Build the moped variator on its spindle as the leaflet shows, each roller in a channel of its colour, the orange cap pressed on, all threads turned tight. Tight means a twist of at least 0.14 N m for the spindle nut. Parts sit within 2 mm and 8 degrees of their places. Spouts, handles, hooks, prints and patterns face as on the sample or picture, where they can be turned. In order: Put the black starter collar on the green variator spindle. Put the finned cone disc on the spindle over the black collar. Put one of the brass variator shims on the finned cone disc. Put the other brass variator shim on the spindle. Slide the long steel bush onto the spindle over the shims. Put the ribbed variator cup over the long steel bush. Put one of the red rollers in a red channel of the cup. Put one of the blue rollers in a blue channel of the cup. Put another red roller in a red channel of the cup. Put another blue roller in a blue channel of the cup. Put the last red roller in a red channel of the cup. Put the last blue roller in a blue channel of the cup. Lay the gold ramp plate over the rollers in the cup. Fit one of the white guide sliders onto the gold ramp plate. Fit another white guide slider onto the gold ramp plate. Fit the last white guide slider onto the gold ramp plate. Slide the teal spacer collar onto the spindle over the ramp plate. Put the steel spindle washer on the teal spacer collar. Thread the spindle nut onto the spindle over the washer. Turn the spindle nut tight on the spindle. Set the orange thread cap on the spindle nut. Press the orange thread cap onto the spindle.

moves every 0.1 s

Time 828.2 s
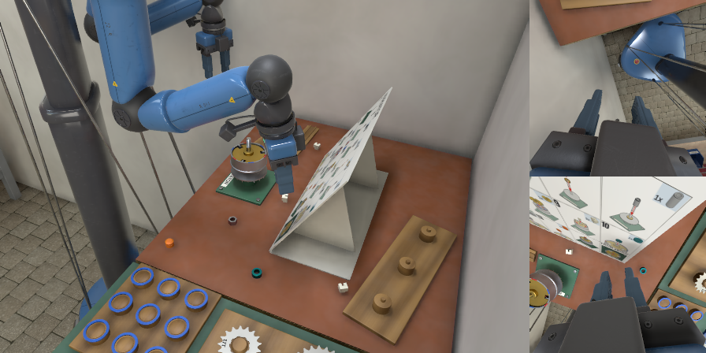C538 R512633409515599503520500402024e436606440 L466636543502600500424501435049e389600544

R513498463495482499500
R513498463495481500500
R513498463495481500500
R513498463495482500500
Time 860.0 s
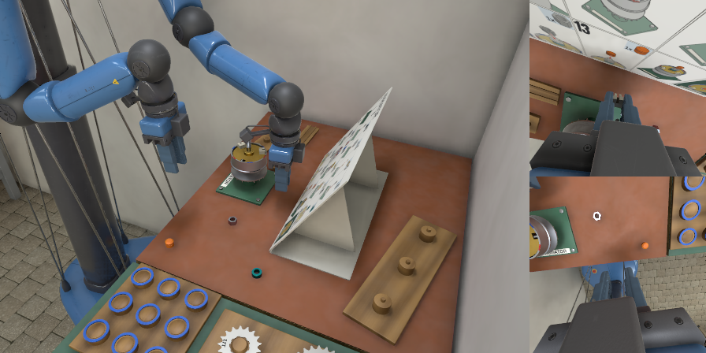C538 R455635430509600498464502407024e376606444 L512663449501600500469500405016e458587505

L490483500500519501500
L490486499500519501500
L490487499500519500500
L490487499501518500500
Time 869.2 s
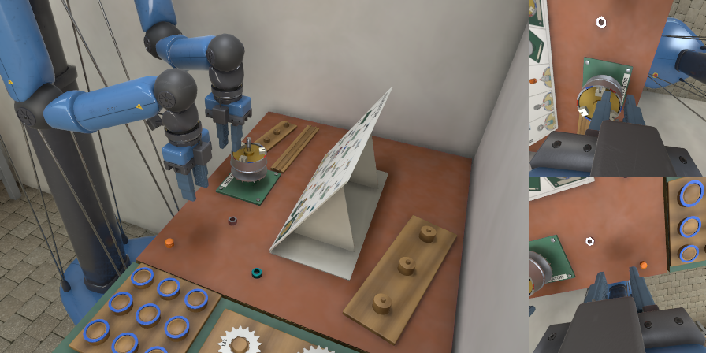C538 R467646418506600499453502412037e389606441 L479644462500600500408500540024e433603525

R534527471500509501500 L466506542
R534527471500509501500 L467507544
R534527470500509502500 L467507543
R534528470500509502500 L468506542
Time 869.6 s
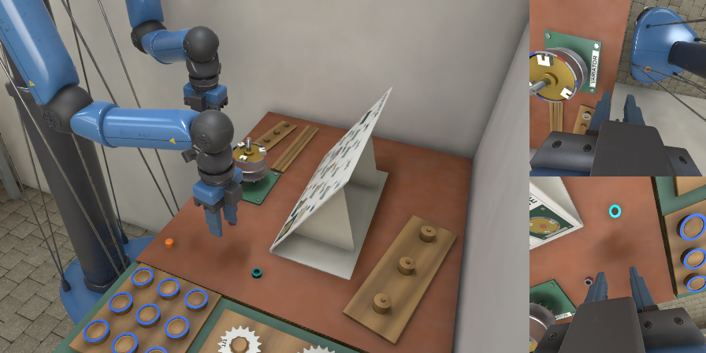C538 R482659405503600500442502419037e406604434 L464646481500600500408500540024e419607545

R533528470500509501500 L469506542
R531526472500508501500 L468507542
R524519479500506501500 L468507541
R516511487500504501500 L470506539
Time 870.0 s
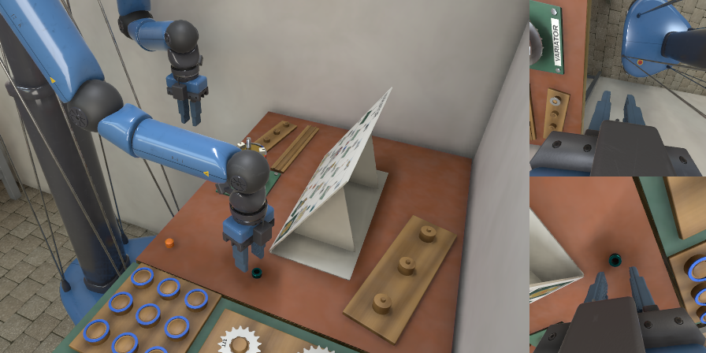C538 R495670393500600501432501426037e423597426 L450649500500600500408500540024e405603565

R508505494499502500500 L477504531
R502501498 L485502520
L492501509
hold
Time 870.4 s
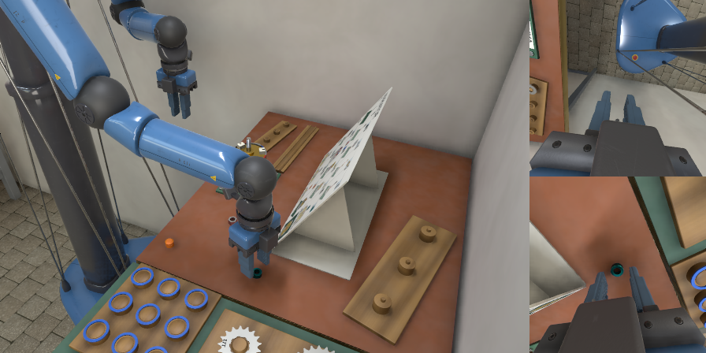C538 R497671392500600500431500427037e426595424 L443650510500600500408500540024e398599576

hold
hold
R502501499
R503502499
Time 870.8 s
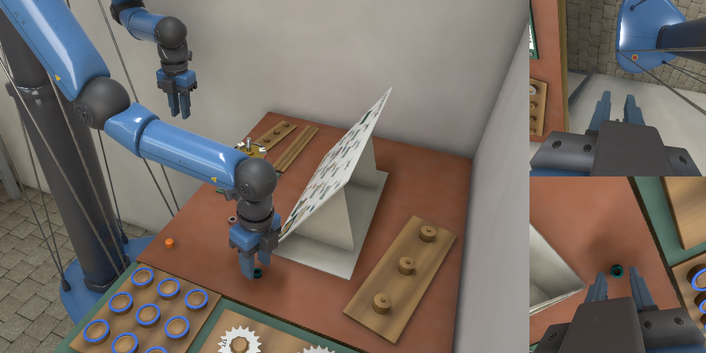C538 R497672391500600500431500427037e426595424 L443650509500600500408500540024e398599575

R502505499
R501508500
R500509500
R500508500
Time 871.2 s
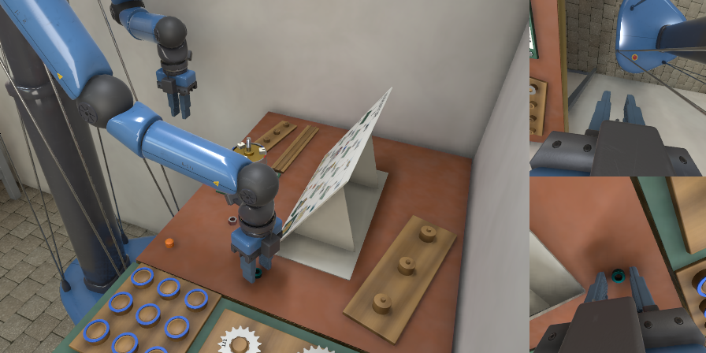C538 R498675391500600500431500427037e428594423 L443650509500600500408500540024e398599575

R500505500
hold
hold
R499500500500500500463
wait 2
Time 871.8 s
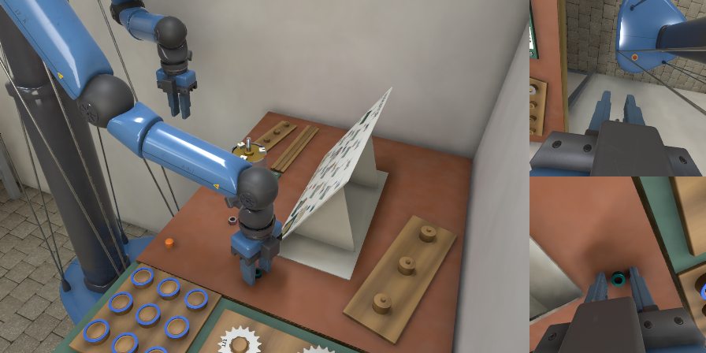C538 R498676391500600500431500427037e428593423 L443650509500600500408500540024e398599575

hold
hold
hold
hold
hold
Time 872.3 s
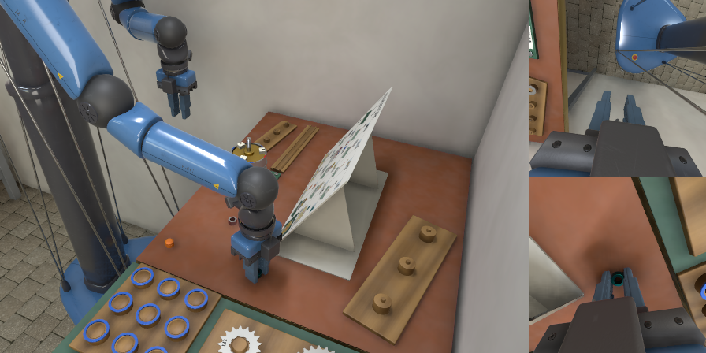C538 R498676391500600500431500427020e428593423 L443650509500600500408500540024e398599575

R500491501
R500482503
R499476514500497500500
R497472526500493500500
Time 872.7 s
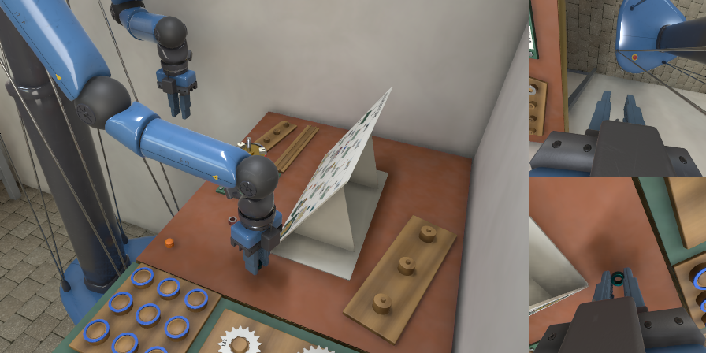C538 R498670394500600500433500426020e425595425 L443650509500600500408500540024e398599575

R496473537500490500500
R496475545501489500500
R495477548501488501500
R495477548500488501500
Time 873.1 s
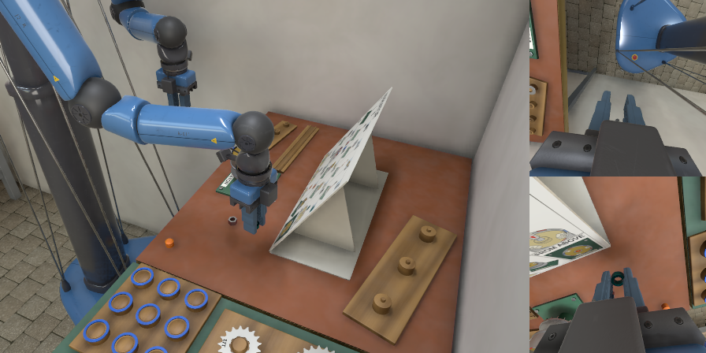C538 R496658412500600500445500416020e419600433 L443650509500600500408500540024e398599575

R496477548500488500500
R496477548501487500500
R495477549501487501500
R495477549500488501500
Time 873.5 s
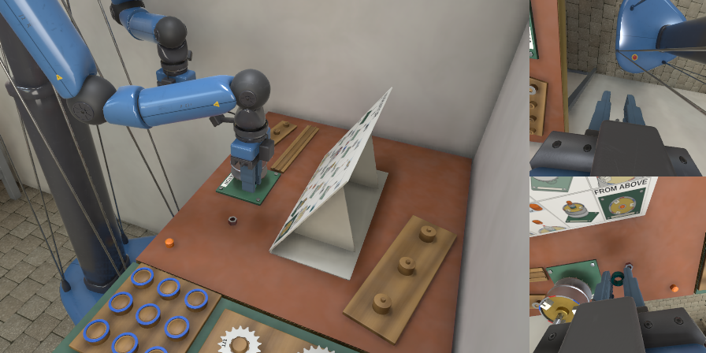C538 R494648433500600500462500407020e415601440 L443650509500600500408500540024e398599575

R496477548500488500500
R496478548501488500500
R496483549501488500500
R497488547500488500500
